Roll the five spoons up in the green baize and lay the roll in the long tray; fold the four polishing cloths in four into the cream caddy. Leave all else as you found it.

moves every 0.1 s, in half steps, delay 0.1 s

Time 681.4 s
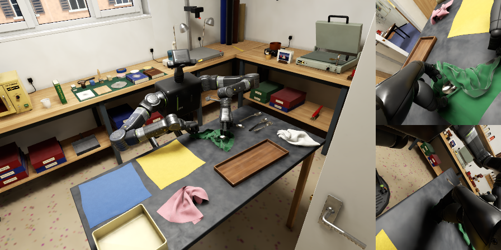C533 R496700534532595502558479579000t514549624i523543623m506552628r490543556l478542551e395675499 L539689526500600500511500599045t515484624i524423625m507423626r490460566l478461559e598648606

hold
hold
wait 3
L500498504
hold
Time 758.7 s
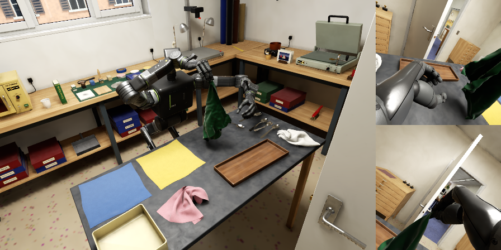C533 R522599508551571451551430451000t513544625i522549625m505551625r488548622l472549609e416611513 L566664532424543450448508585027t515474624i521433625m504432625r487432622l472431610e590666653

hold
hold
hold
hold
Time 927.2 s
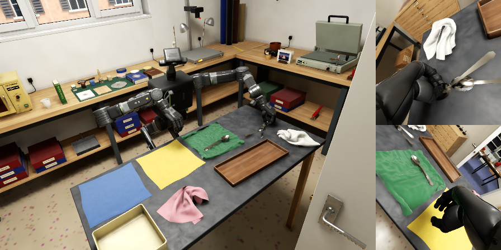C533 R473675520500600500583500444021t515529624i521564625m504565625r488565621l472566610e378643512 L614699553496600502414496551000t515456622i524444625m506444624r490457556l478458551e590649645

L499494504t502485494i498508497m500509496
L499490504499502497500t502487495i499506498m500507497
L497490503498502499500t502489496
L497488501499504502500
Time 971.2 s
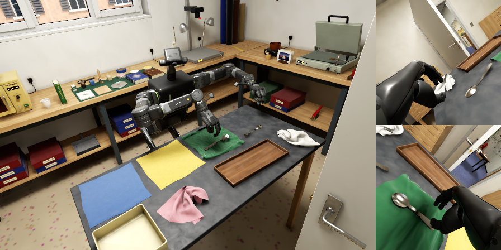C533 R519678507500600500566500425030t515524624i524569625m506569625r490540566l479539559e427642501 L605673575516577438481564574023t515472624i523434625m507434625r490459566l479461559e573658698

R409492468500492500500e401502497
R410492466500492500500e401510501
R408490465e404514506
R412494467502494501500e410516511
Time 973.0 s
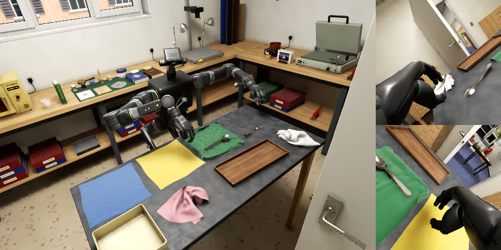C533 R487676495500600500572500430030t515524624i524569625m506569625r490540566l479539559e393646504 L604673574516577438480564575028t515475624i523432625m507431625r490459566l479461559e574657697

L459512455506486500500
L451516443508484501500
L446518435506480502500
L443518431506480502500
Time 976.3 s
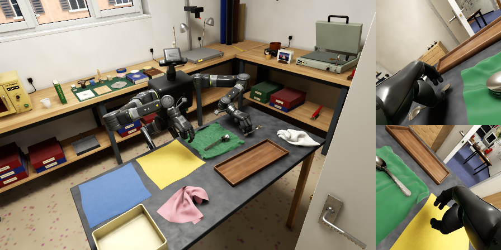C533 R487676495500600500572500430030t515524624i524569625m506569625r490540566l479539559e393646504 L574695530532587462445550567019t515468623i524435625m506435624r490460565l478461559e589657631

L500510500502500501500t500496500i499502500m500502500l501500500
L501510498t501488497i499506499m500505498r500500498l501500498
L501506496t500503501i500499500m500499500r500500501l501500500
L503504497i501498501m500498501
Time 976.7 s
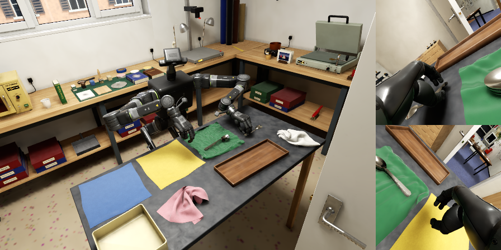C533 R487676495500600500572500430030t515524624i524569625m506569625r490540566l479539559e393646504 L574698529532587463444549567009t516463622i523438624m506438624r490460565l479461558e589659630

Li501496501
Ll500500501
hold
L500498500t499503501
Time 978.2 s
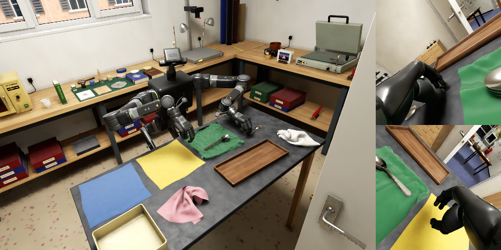C533 R487676495500600500572500430030t515524624i524569625m506569625r490540566l479539559e393646504 L575698528531587463444549567006t515464625i524442626m506443625r490460566l479461560e589659630

Li499501500m500505500
Lt500492497i499505498m500503498r500500499l500500499
Lt501484495i498508497m499506497r500500497l500500497
Lt502479492i498511496m499507495
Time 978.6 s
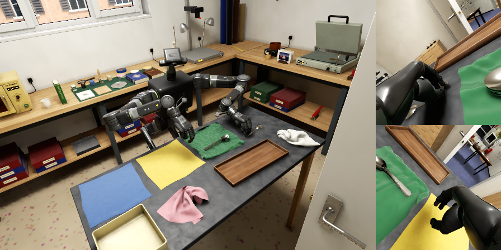C533 R487676495500600500572500430030t515524624i524569625m506569625r490540566l479539559e393646504 L575698528532587463444549567000t515460624i523446625m506449625r490460566l479461559e589659630

Lr500500497l501500497
Lr500500497l501499497
Lm500506497r500500497
Lr500500497l500500498
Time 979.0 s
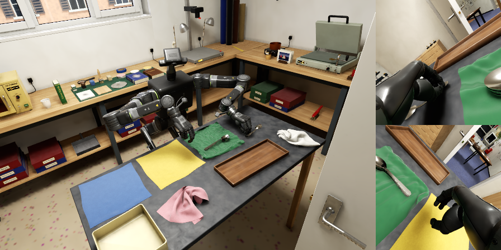C533 R487676495500600500572500430030t515524624i524569625m506569625r490540566l479539559e393646504 L575698528532587463444549567000t515455622i523448625m506450623r490460562l479460555e589659630

Lr500500497l500500498
Ll500500498
Lr500499497l500499498
Lt501489496i498506498m499505498l500499498
Lt500498499i499502499m500501500r500499497l500499498
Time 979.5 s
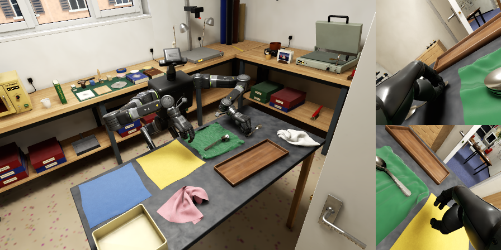C533 R487676495500600500572500430030t515524624i524569625m506569625r490540566l479539559e393646504 L575698528532587463444549567000t515455623i523448625m506450624r490459557l479459552e589659630

Lt499502500i500499500m500499501r499499498l500499499
Li501500500r499499500l500500501
Lr499499502l500500502
Li500501500r500501502
L499496502501500503500t500503500i500497500m500496500r500501502l501501503
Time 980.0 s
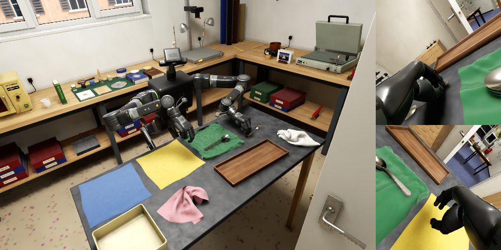C533 R487676495500600500572500430030t515524624i524569625m506569625r490540566l479539559e393646504 L575698528532587463444549567000t515458623i524447625m506449625r490458557l478459552e589659630

L499494502500500504500t499510502i501491501m500489501r501503503l501501504
L502492501503500508500t499515502i500487501m500485501r500501506l501502505
L504490500504500512500i500489500l500501504
L505486498506500517500t501508500l500501503
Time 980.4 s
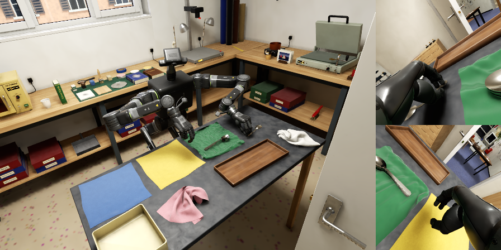C533 R487676495500600500572500430030t515524624i524569625m506569625r490540566l479539559e393646504 L575698528528589464442545568016t514468624i524437626m506437625r490461562l479461557e589658630

L506484496507500522500t501503500r500500502e499480502
L507484494507498522500r500500502e500478500
L507484494507496522500
L504490495504498517500
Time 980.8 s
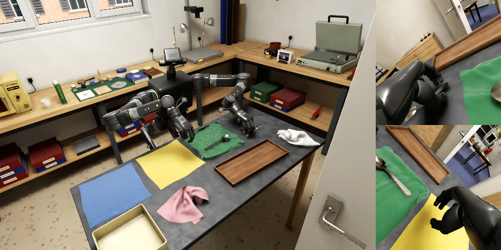C533 R487676495500600500572500430030t515524624i524569625m506569625r490540566l479539559e393646504 L576695527516594469436534569025t515473625i524433625m506433626r490460565l479461559e589654630

L501492496502498511500
hold
hold
hold
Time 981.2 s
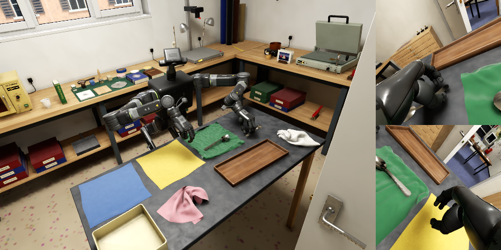C533 R487676495500600500572500430030t515524624i524569625m506569625r490540566l479539559e393646504 L576695526509595471433528569025t515473625i524433625m506433626r490460566l479461559e589654630

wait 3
L501500503502500501500
L502504501
L503506499
L503510499500498500500
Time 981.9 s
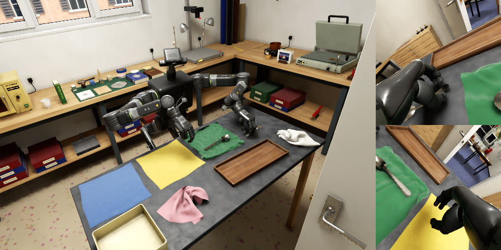C533 R487676495500600500572500430030t515524624i524569625m506569625r490540566l479539559e393646504 L576695526509595471433527569025t515473625i524433625m506433626r490460566l479461559e589654630

L502510501
L502510501501498503500
L502508501
hold
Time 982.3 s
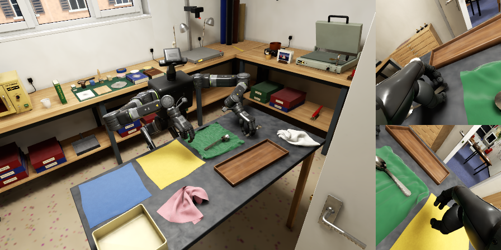C533 R487676495500600500572500430030t515524624i524569625m506569625r490540566l479539559e393646504 L577698526509596472432526569025t515473625i524433625m506433626r490460566l479461559e589655629

L500502500
hold
hold
hold
Lt500496500i500502500m500503500
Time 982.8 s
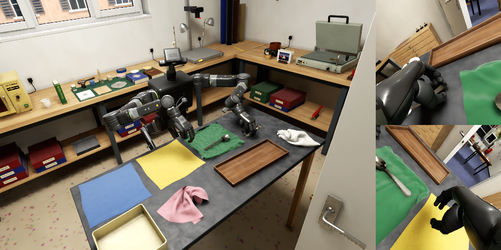C533 R487676495500600500572500430030t515524624i524569625m506569625r490540566l479539559e393646504 L577698526508596472432526569025t515473625i524433625m506433626r490460566l479461559e589656629

Lt500494500i500504500m500506500
Lt500494500i500504500
Lt500495500i500505500m500506500
Lt500495500i500505500m500506500
Lt500497500i500503500m500506500
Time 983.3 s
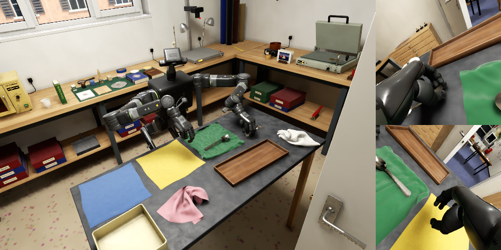C533 R487676495500600500572500430030t515524624i524569625m506569625r490540566l479539559e393646504 L577699526508596472432526569014t515468625i524437625m506439626r490460566l479461559e589656629

Lt500498499i499501500m500501499
Lt500493498i499502499m500502498r500499499
Lt500492497m500502498r500500497l501499498
Li500503499m500504499
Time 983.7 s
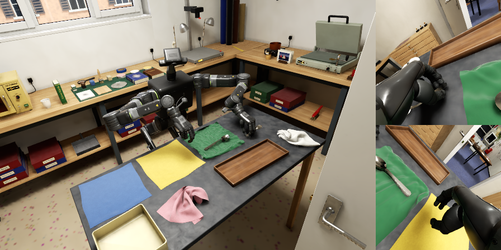C533 R487676495500600500572500430030t515524624i524569625m506569625r490540566l479539559e393646504 L577699526508596472432526569011t515467625i524439626m506441626r490460566l479461559e589656629

Lt500496499m500503499r500500497l501500497
Lt500498500r500500497l500500498
Ll500500498
Lr500499498l500499498
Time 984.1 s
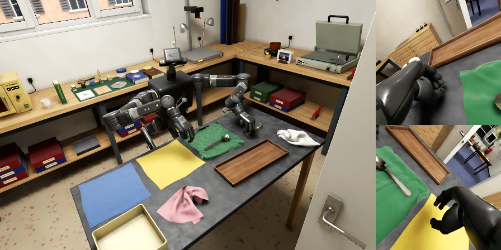C533 R487676495500600500572500430030t515524624i524569625m506569625r490540566l479539559e393646504 L577698526508596472432526569003t515461623i524442625m506444625r490460562l479461556e589656629

Li500501500r500499498
Lt500498500l500499498
Lr500499499
Lm500502500
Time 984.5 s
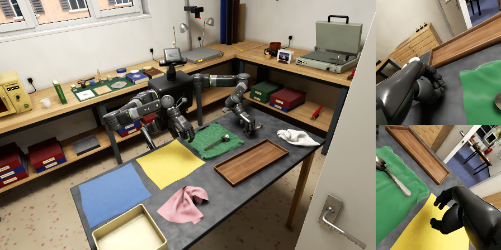C533 R487676495500600500572500430030t515524624i524569625m506569625r490540566l479539559e393646504 L577698526508596472432526569002t515460623i524443625m506444625r490459560l479460554e589656629

Lt500498499i499501500
hold
Lt500497499i500502500m500502499
hold
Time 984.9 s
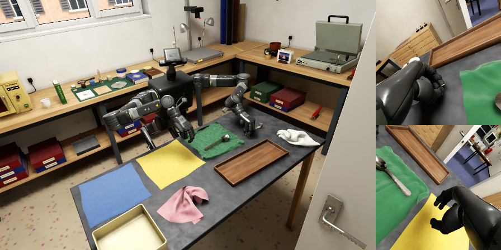C533 R487676495500600500572500430030t515524624i524569625m506569625r490540566l479539559e393646504 L577698526508596472432526569001t515460623i523443625m506445625r490459559l479459553e589656629

Lt501494498i500503499m500504498
Lt501490496i499504498m499506497r500499498l500500499
Lt501490496i499504498l500499499
Ll500499498
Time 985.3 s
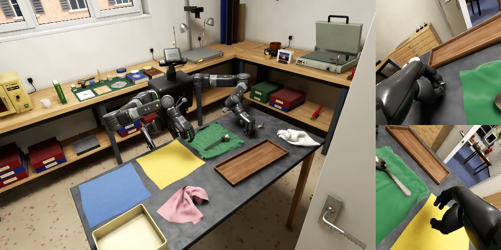C533 R487676495500600500572500430030t515524624i524569625m506569625r490540566l479539559e393646504 L577698526508596472432526569000t515458623i523445624m506446624r490458559l479459553e589656629

Li499504499r499499498
hold
hold
L499498502502498501500
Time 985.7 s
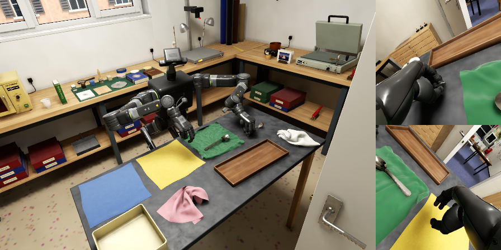C533 R487676495500600500572500430030t515524624i524569625m506569625r490540566l479539559e393646504 L577698526508596472432526569000t515458623i523445624m506446624r490457556l478458551e589656629

L499496502505498504500
L500496500510500508500
L503494499515500512500
L503494497518500515500
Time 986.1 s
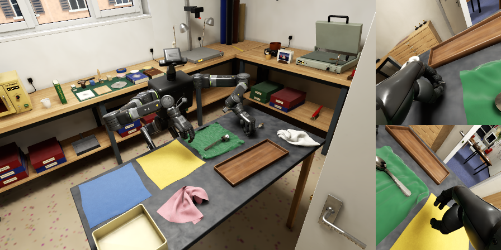C533 R487676495500600500572500430030t515524624i524569625m506569625r490540566l479539559e393646504 L577699526506597475431522569000t515458623i523445624m506446624r490457556l478458551e588655628

L503494497522500517500
L503496499523500517500
L503496499523500517500
L503494499523500517500e490482470
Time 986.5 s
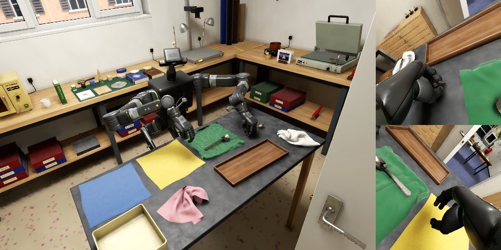C533 R487676495500600500572500430030t515524624i524569625m506569625r490540566l479539559e393646504 L577698525495599489429504571000t515458623i523445624m506446624r490457556l478458551e587653624

L503494497523500517500
L503496497523500517500
L501496496523500517500
L503496499522500517500
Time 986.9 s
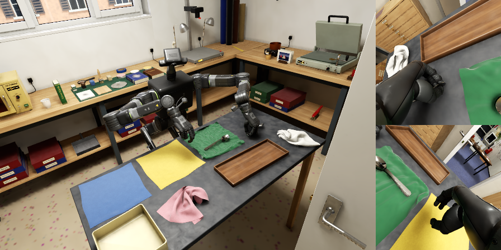C533 R487676495500600500572500430030t515524624i524569625m506569625r490540566l479539559e393646504 L577698525483598506430484570000t515458622i523445624m506446624r490457556l478458551e585650618

L503496499521500519500
L503498499523500519500
L503498497523502519500
L503498497523502517500
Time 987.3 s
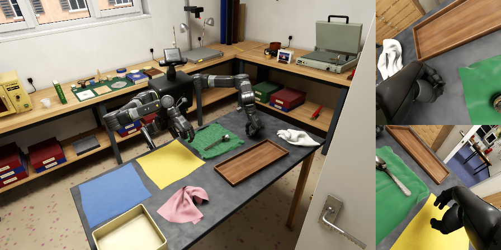C533 R487676495500600500572500430030t515524624i524569625m506569625r490540566l479539559e393646504 L577697525471593521434465566000t515457622i523445624m506446625r490457556l478458551e582650611

L503498497523502517500
L501498498522502517500
L503498499522502517500
L503500499522502517500
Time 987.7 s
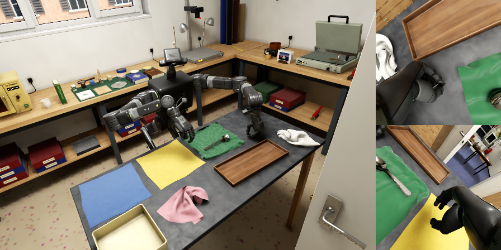C533 R487676495500600500572500430030t515524624i524569625m506569625r490540566l479539559e393646504 L578697525459583537441445559000t515457622i523445624m506445625r490457556l478458551e575650599

L503500499523502517500
L503500499520502516500
L501498498516502515500
L502498501512500509500
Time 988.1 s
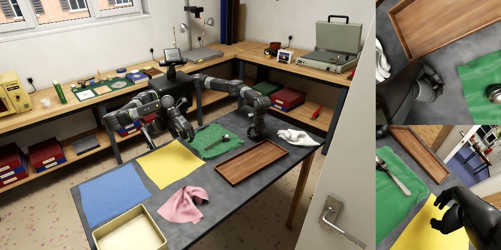C533 R487676495500600500572500430030t515524624i524569625m506569625r490540566l479539559e393646504 L578697524450572549449431551000t515457622i523445624m506445625r490457556l478458551e563651586

L499498504507500505500e421500438
Le448500463
hold
hold
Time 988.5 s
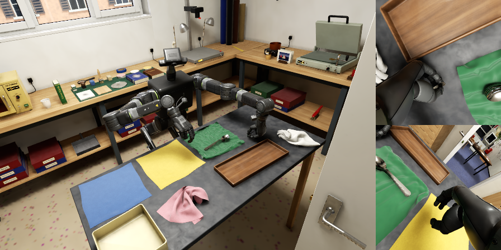C533 R487676495500600500572500430030t515524624i524569625m506569625r490540566l479539559e393646504 L578697524448568552452426548000t515457622i523445624m506445625r490457556l478458551e553650579

L500498506
hold
L498498506500500500500
Lt500494498i500502499m500506498
Lt500498499i500501499m500502499
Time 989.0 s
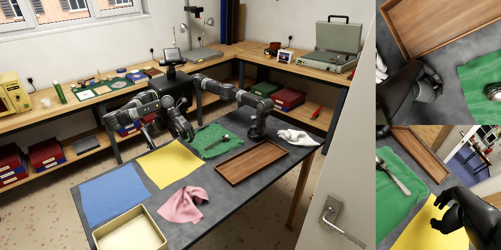C533 R487676495500600500572500430030t515524624i524569625m506569625r490540566l479539559e393646504 L578697524448568552452426548000t515457622i523445624m506445625r490457556l478458551e553650578

Lt500501500i500499500m500499500
Lt500501500i500499500
Lt500502500i500498500m500498500
Lt500502500i500497500m500498500
Lt500507500i500494500m500493499r500501501l500501501
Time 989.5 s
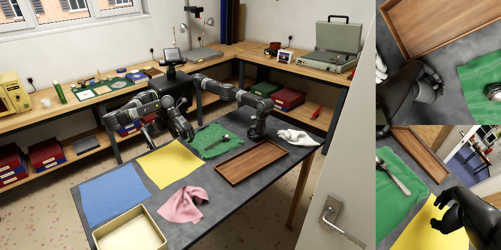C533 R487676495500600500572500430030t515524624i524569625m506569625r490540566l479539559e393646504 L578697524448568552452426548001t514460623i523443624m506443625r490457556l478458551e553650578

Lt500509501i500492501m500492500r500500503l500500503
Lt501509501r500501504l500501503
Ll501503504
Lt500504501i501499500m500497501r501503504l501502505
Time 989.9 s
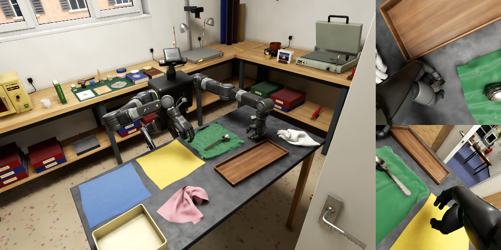C533 R487676495500600500572500430030t515524624i524569625m506569625r490540566l479539559e393646504 L578697524448568552452427548016t515468623i523436625m506437625r490458559l478459553e553650578

Lr500502504l500500503
Lm501496501l500499503
Lr500500502l501500502
Lr500500502l501500501
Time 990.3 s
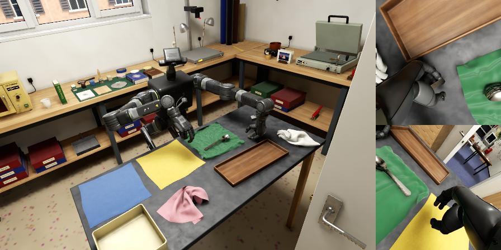C533 R487676495500600500572500430030t515524624i524569625m506569625r490540566l479539559e393646504 L578697524448568552452427548021t515472624i524435625m506437625r490460564l478460558e553650578

L499498504498500499500m500495501r500500502l501500501e527506519
L499498504495500496500m500495501l500500501e556508538
L500498504492500493500e566510551
L502500505489500489500
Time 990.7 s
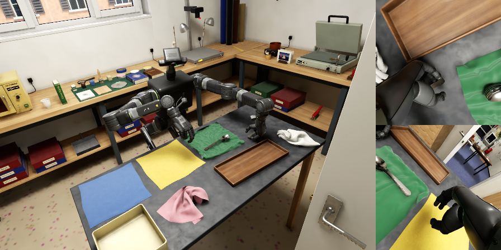C533 R487676495500600500572500430030t515524624i524569625m506569625r490540566l479539559e393646504 L578697524450570551450428549022t515472624i524435625m506434625r490460566l479461560e561651585

L501498503486500486500
L499496502483500483500m500497501
L499494502481500482500m500498501
L499492502480500484500m500501500
